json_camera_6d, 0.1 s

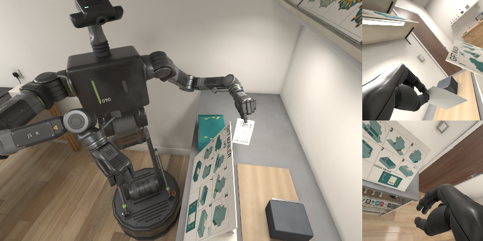R -179 187 592, 1 84 54, 84 29 -46, 12, tips 15 33 124, 23 60 125, 6 60 125, -10 40 66, -22 39 60. L 287 -2 842, 19 98 -4, -10 6 99, 0, tips 15 -41 124, 18 -51 126, 6 -45 63, -10 -43 56, -22 -42 51. Base. Camera 1606, -4 -77 -64
{"right": {"position": [-0.179, 0.187, 0.592], "rotation": [0.547, -0.458, 0.701, 0.837, 0.291, -0.463], "gripper": 0.012, "thumb": [0.015, 0.033, 0.124], "index": [0.023, 0.060, 0.125], "middle": [0.006, 0.060, 0.125], "ring": [-0.010, 0.040, 0.066], "little": [-0.022, 0.039, 0.060]}, "left": {"position": [0.287, -0.002, 0.842], "rotation": [-0.977, 0.181, -0.111, -0.101, 0.061, 0.993], "gripper": 0.000, "thumb": [0.015, -0.041, 0.124], "index": [0.018, -0.051, 0.126], "middle": [0.006, -0.045, 0.063], "ring": [-0.010, -0.043, 0.056], "little": [-0.022, -0.042, 0.051]}, "base": [0.000, 0.000, 0.000]}

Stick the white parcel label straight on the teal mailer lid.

{"right": {"position": [-0.180, 0.186, 0.592], "rotation": [0.547, -0.457, 0.701, 0.837, 0.291, -0.463], "gripper": 0.012, "thumb": [0.015, 0.033, 0.124], "index": [0.023, 0.060, 0.125], "middle": [0.006, 0.061, 0.125], "ring": [-0.010, 0.040, 0.066], "little": [-0.021, 0.039, 0.060]}, "left": {"position": [0.257, -0.031, 0.877], "rotation": [-0.976, 0.148, -0.161, -0.161, 0.013, 0.987], "gripper": 0.000, "thumb": [0.017, -0.050, 0.121], "index": [0.019, -0.041, 0.121], "middle": [0.006, -0.045, 0.063], "ring": [-0.010, -0.043, 0.057], "little": [-0.022, -0.042, 0.051]}, "base": [0.000, 0.000, 0.000]}
